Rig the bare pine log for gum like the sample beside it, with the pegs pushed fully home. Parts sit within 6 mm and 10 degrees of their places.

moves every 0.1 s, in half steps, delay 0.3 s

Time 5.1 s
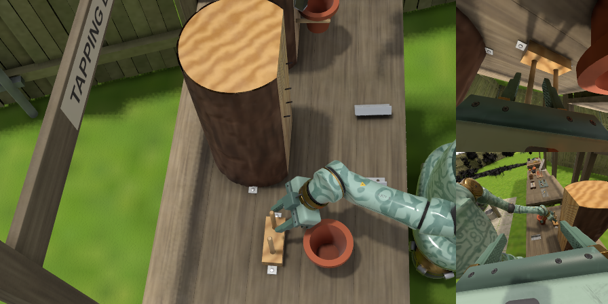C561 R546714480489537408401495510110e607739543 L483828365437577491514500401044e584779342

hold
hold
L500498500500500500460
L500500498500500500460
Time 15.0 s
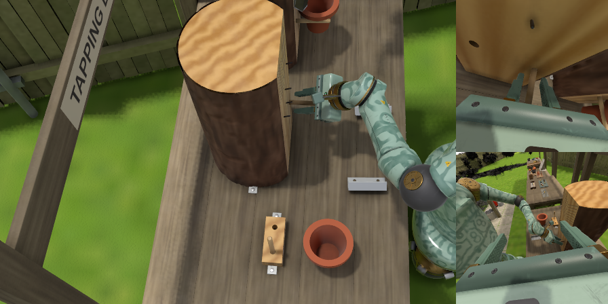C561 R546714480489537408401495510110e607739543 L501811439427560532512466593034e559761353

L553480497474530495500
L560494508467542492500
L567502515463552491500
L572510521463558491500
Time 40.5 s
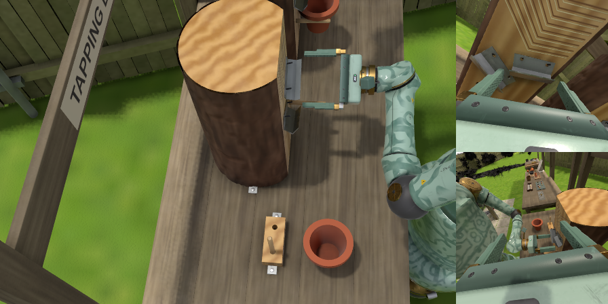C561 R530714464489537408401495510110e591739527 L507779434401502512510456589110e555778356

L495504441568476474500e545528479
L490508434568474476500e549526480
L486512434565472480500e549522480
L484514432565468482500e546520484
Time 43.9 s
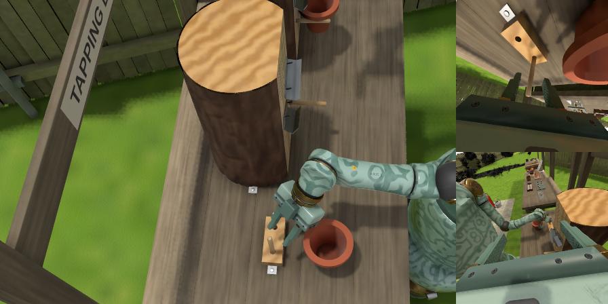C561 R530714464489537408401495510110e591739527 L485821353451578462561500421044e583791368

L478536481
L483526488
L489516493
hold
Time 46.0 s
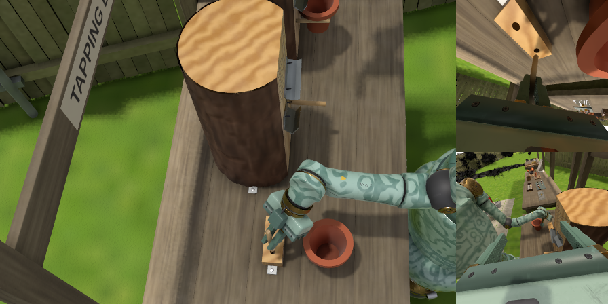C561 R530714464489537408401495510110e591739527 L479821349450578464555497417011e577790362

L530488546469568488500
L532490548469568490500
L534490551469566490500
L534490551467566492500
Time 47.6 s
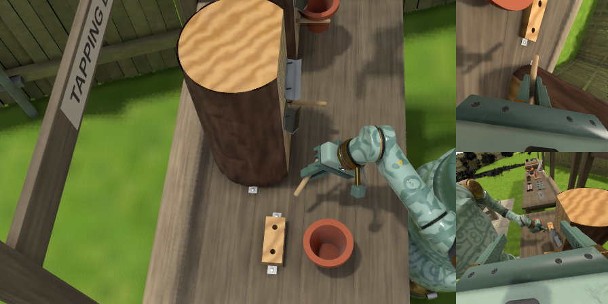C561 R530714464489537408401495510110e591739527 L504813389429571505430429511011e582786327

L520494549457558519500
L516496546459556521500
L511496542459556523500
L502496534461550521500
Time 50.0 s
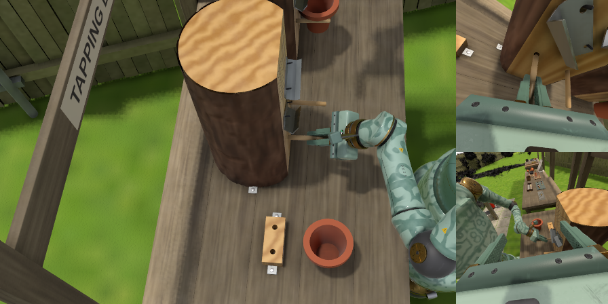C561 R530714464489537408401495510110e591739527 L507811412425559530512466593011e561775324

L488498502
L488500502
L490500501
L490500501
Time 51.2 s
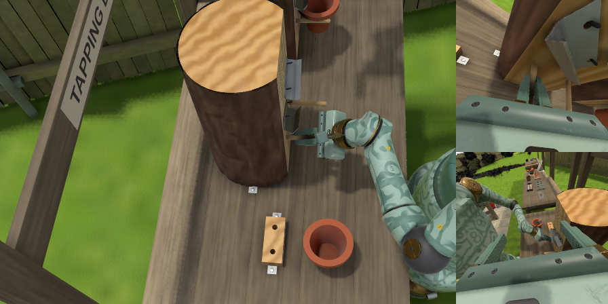C561 R530714464489537408401495510110e591739527 L500811413425559531512466593011e557773326

L490500501
L486498500
L482498502
L498502500500500500500
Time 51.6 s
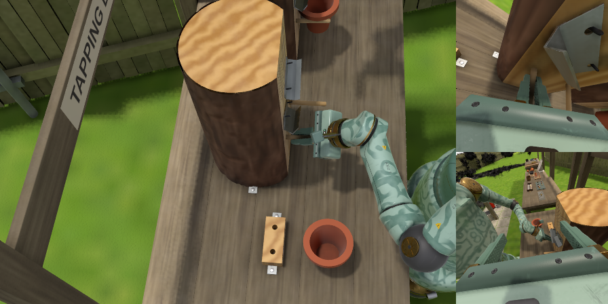C561 R530714464489537408401495510110e591739527 L497811413425559531512466593011e557772327

L498500500
hold
hold
hold
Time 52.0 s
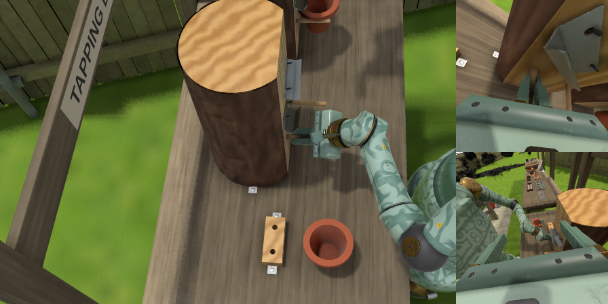C561 R530714464489537408401495510110e591739526 L497811413425559531512466593011e556772327

hold
L500500500
hold
hold
hold
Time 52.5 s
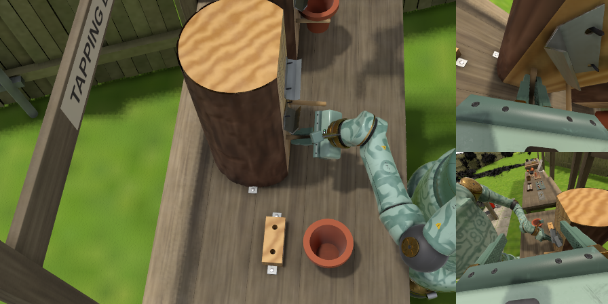C561 R530714464489537408401495510110e591739527 L497811413425559531512466593011e556772327

L500500500500500500523
hold
L498498500
hold
L500498500500500502500
hold
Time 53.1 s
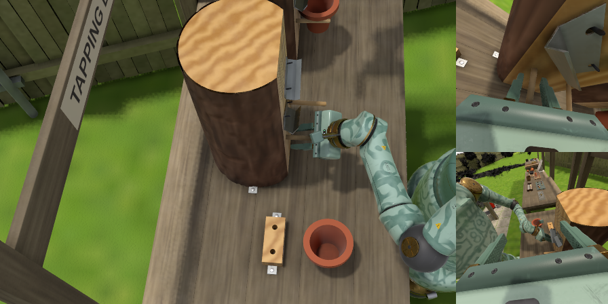C561 R529714464489537408401495510110e591739527 L497812413425559531512466593034e557772327

hold
hold
L511492495
L524482489
L541468481
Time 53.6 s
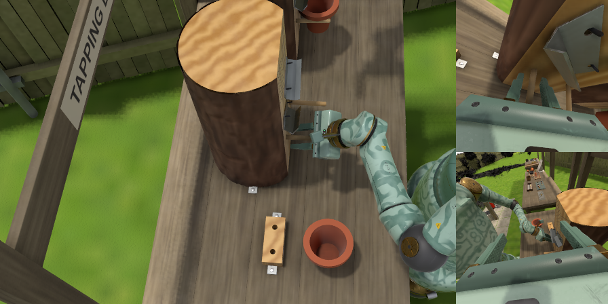C561 R530714464489537408401495510110e591739527 L497811413425559531512466593034e556772327

L552460474
L556466455493496495500
L551478430485490488500
L545494403482486486500
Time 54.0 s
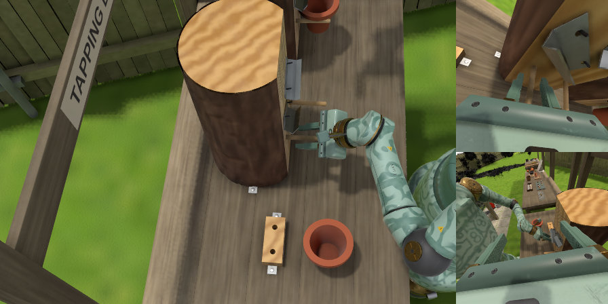C561 R529714464489537408401495510110e591739527 L502808411425558531512466593034e558772324

L541506380478484483500
L537516370476484483500
L529524369474486483516
L517532383476486483500
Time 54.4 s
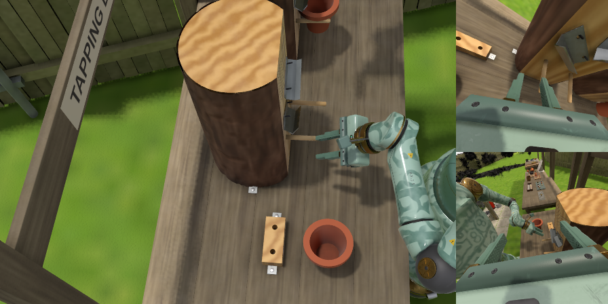C561 R530714464489537408401495510110e591739527 L513803397428566521505474596034e563770314

L507536398478486483500
L497534431483490488500
L493528459489492493500
L494516483
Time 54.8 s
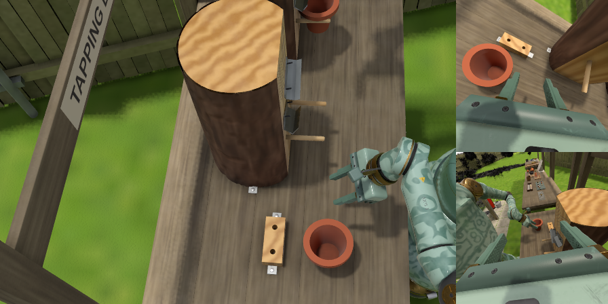C561 R530714464489537408401495510110e591739527 L519807371435576502492491599050e568759299

hold
hold
hold
hold
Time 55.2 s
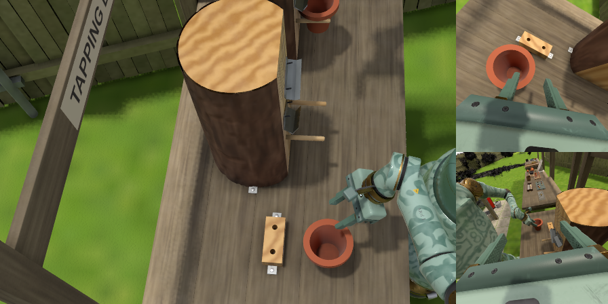C561 R529714464489537408401495510110e591739527 L518813361440580492486499599050e569756296

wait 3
L494508497
L486516496498500500500
L478526497
L472530496
L472532494
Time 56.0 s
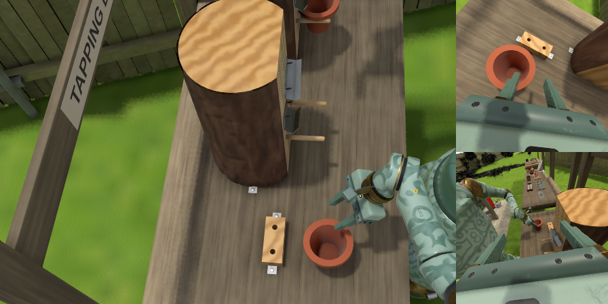C561 R530714464489537408401495510110e591739527 L517814361440580492486499599050e569756297

L476530495
L484520498
L492512499
L496504499
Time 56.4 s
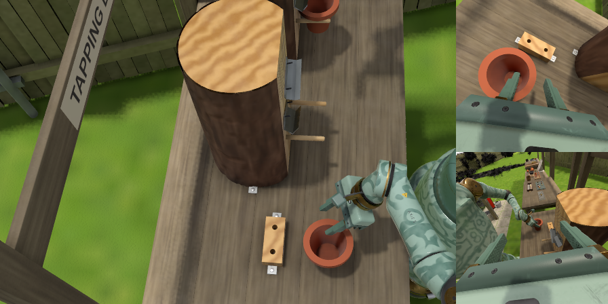C561 R529714464489537408401495510110e591739527 L512820360440580491486500599050e568758299

hold
L500500500
L502500500500500500460
L502500500500500500460
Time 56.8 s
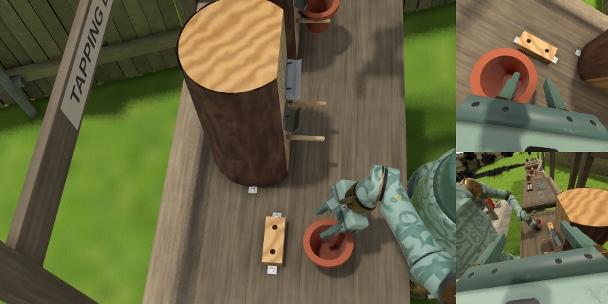C561 R530714464489537408401495510110e591739527 L509823359440580491486500599050e568759300

L500498500500500500465
hold
hold
hold
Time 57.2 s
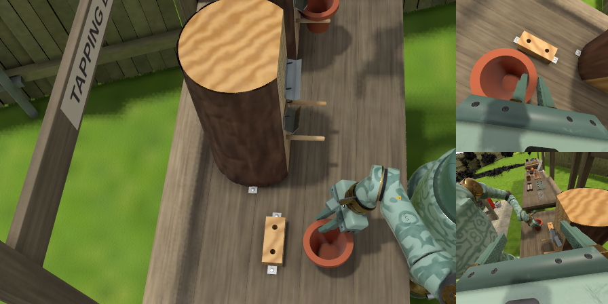C561 R530714464489537408401495510110e591739527 L509823359440580491486500599018e568759300

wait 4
L500490500500502500500
L501478504500504500500
L511458524500512498500
L528444550498522498500
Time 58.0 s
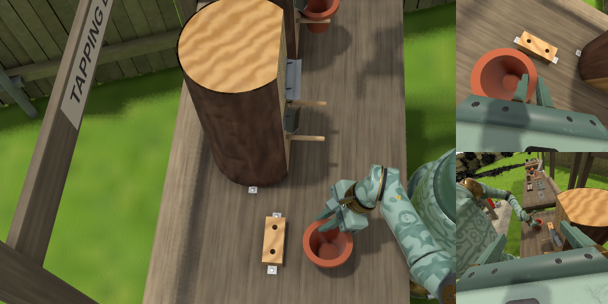C561 R530714464489537408401495510110e591739527 L509823359441580491486501599018e568759300

L544442582499530496500
L553452606501534496500
L556460618500534498500
L555466620500532500500
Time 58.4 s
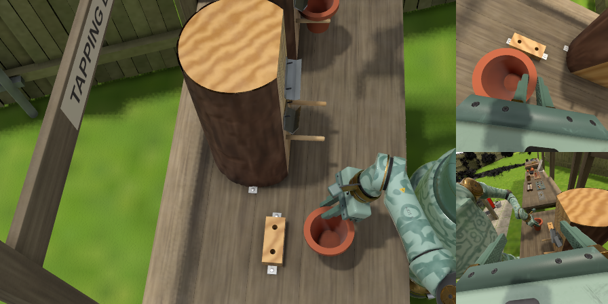C561 R529714464489537408401495510110e591739527 L513814367441581498498501600017e567758299

L555470622500534500500
L555474622502534500500
L551478623502534500500
L547478625502534502500
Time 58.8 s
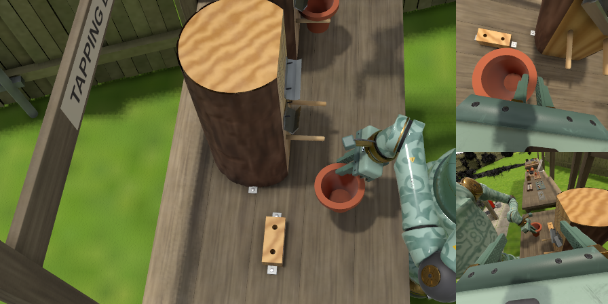C561 R529714464489537408401495510110e591739527 L525806392444582512522501598017e562767311

L536480617501534504500
L523484602503532504500
L503490571504526502500
L489494541502520502500
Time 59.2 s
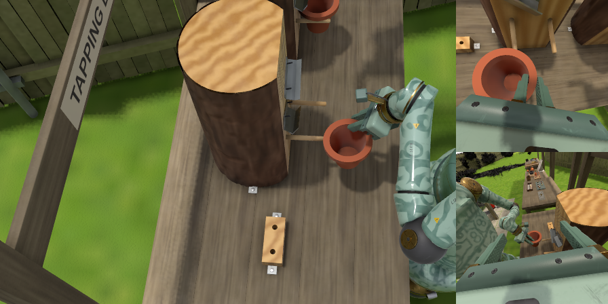C561 R529714464489537408401495510110e591739527 L535802419448581527546500589017e558776332

L488496517
hold
hold
L500498498500500502500
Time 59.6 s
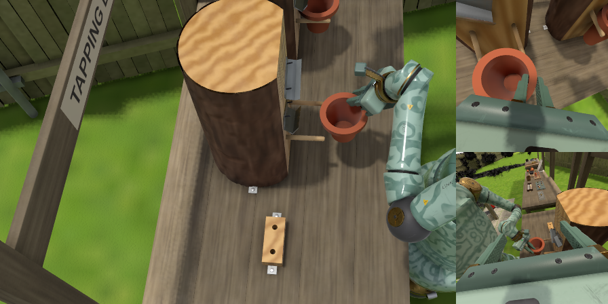C561 R529714464489537408401495510110e591739527 L535800432452580537561500579017e553775343

hold
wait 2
L492504499498498502500
L482510500496496503500
L467516502495496505500
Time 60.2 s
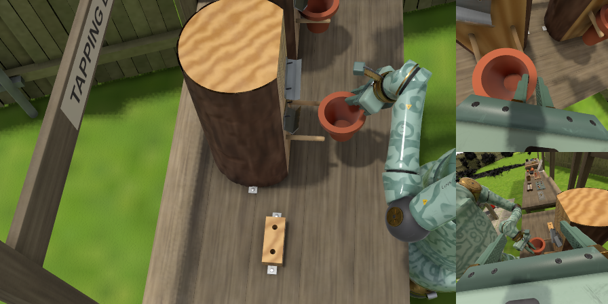C561 R529714464489537408401495510110e591739527 L534800433452580537561500579017e552774343

L459520505495494505500
L457514505495496505500
L461506503
L463500503
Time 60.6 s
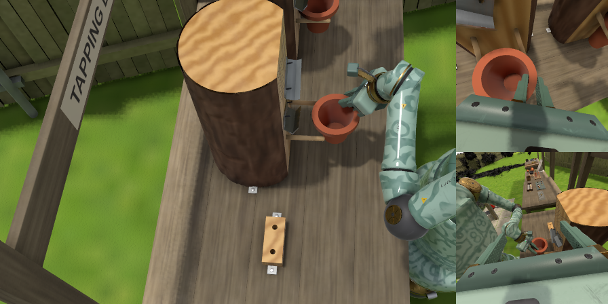C561 R529714464489537408401495510110e591739527 L529803433449579534559503581017e552774344

L463500503
L467498504
L473500503
L484502500
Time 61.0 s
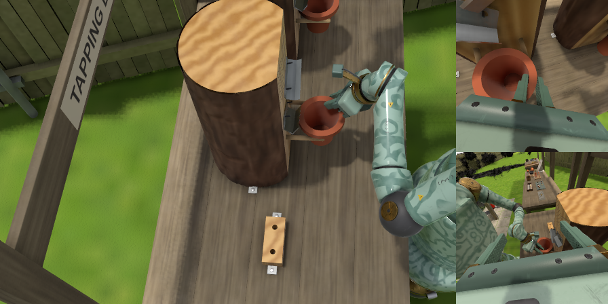C561 R529714464489537408401495510110e591739527 L520805434448579532558505581017e549772345

L492504499
L498504500
L500502500
hold
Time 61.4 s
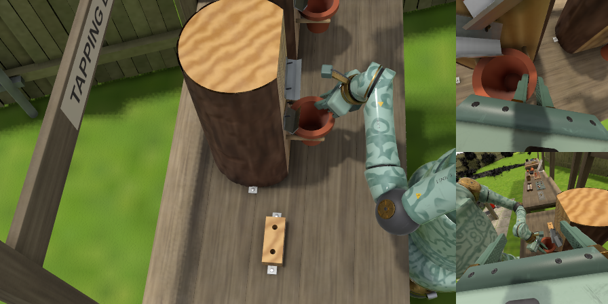C561 R529714464489537408401495510110e591739527 L515806435448579532558505581017e547770345

hold
L500502500500500500527
hold
hold
hold
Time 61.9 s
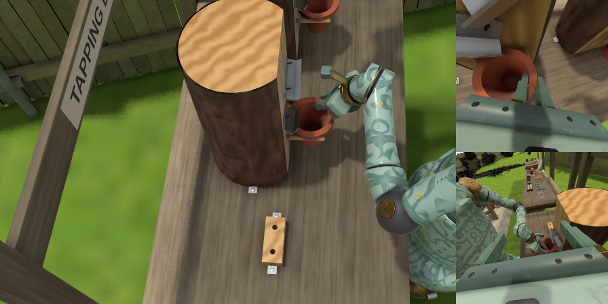C561 R530714464489537408401495510110e591739527 L515806435447579532558505581017e547770345

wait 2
L504492497
L511484493
L518474488
L522468487
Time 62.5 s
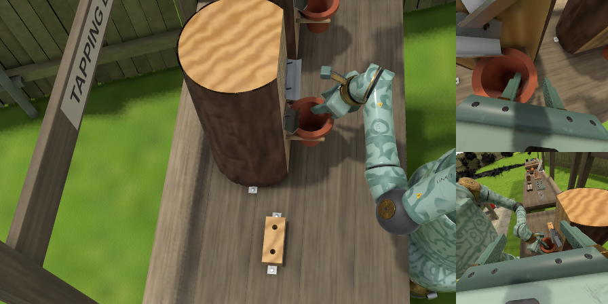C561 R530714464489537408401495510110e591739527 L515807435447579532558505581044e547770345

L526464489
L531464492
L539460497
L544454502
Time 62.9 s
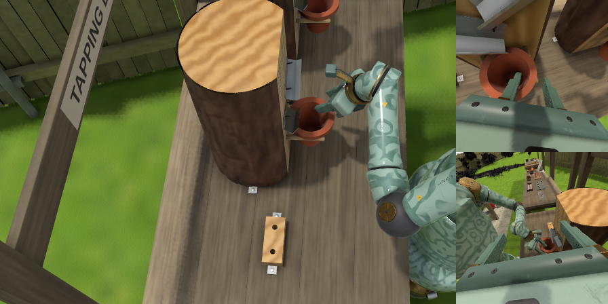C561 R530714464489537408401495510110e591739527 L518802433447579532558505581044e547769344

L542456503
L538462503
L528472504
L518482500
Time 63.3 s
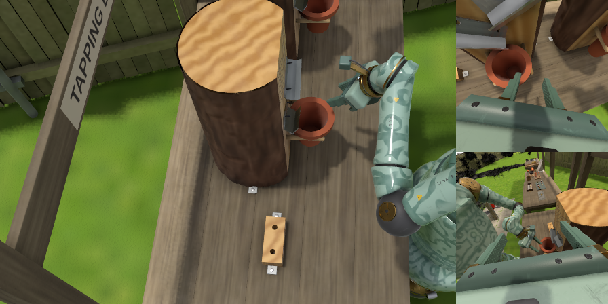C561 R529714464489537408401495510110e591739527 L526793432447579532558505581044e548770345

L508490501
hold
hold
hold
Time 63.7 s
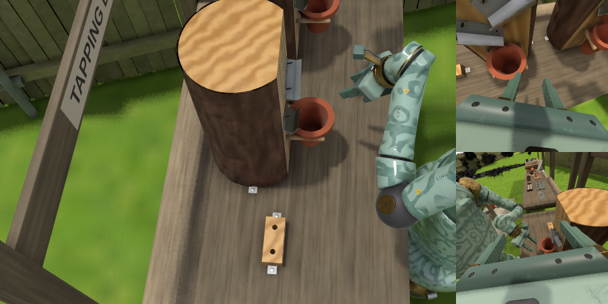C561 R530714464489537408401495510110e591739527 L532787432447579532558505581044e548771349

hold
hold
hold
hold
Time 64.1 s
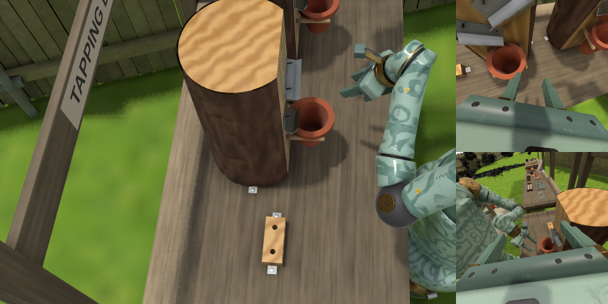C561 R530714464489537408401495510110e591739527 L532787433447579532558505581044e548771350

hold
hold
hold
hold
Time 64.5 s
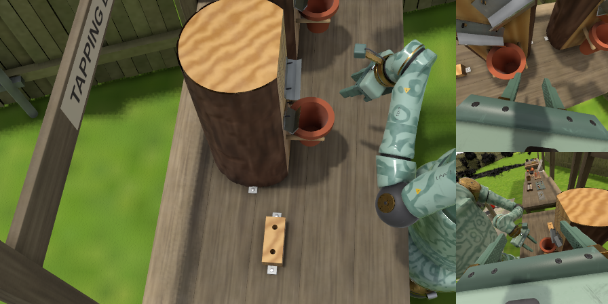C561 R530714464489537408401495510110e591739527 L532787433447579532558505581044e548771350

done
